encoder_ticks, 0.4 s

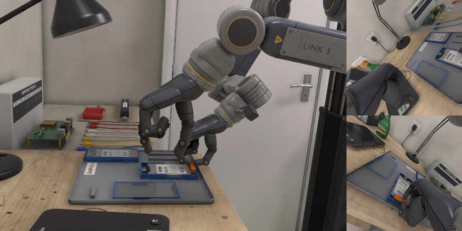R joints -21 30 -63 81 -19 -90 86, 391 131 920, 15 1 -99, 99 -8 15, 1, tips 18 35 106, 19 56 108, 7 45 63, -10 43 56, -22 42 51. L joints 80 62 -82 94 72 -63 -16, 492 342 1036, -1 0 -100, -91 42 0, 25, tips 15 -19 124, 15 -74 125, 7 -44 75, -10 -41 66, -21 -39 60. Torso joints 711. Base. Camera 578 915 1224, -17 -96 -22, -99 16 6
1810,2387,1327,2966,1831,1021,3027,1,18,35,106,19,56,108,7,45,63,-10,43,56,-22,42,51,2955,2755,1111,3123,2868,1329,1870,25,15,-19,124,15,-74,125,7,-44,75,-10,-41,66,-21,-39,60,711,0,0,2048

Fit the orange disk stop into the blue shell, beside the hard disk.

1810,2389,1343,2970,1862,1020,3012,0,19,40,104,20,51,105,7,44,63,-10,43,56,-21,42,51,2955,2755,1111,3123,2867,1329,1870,25,16,-19,124,15,-74,125,7,-44,75,-10,-41,65,-21,-39,59,711,0,0,2048
